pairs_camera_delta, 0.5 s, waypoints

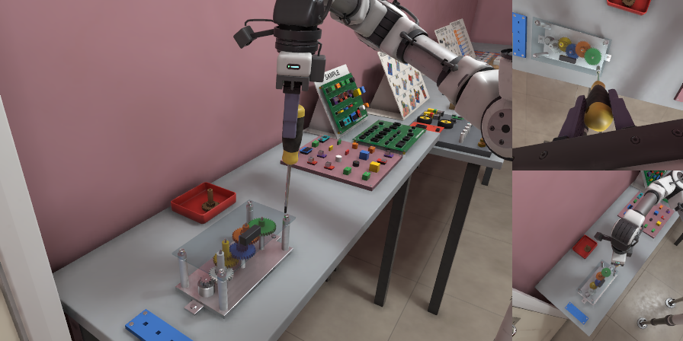R 56 -73 637, -4 89 45, 14 -44 89, 33. Base. Camera 1275, 1 -90 -44

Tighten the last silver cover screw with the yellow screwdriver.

position x=+2 y=+5 z=+3 rotation rx=-0.1 ry=+1.0 rz=+0.3 grip=-9 | base forward=-1 left=+0 turn_left=+0.0
